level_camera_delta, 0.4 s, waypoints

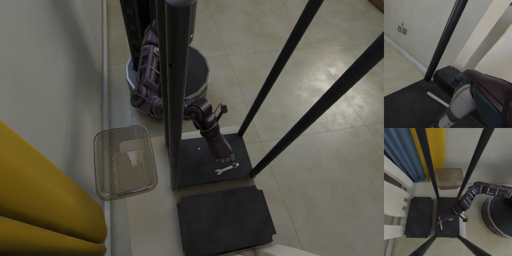R 178 700 293, 34 94 -7, 41 -22 -89, 61, tips 12 -12 103, 13 87 105, 5 36 62, -8 34 55, -18 34 49. Camera 1234, 7 86 50, 100 -8 0

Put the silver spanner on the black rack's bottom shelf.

R475479575469490501498t501502500i501502499m500500500r500500500l500499502
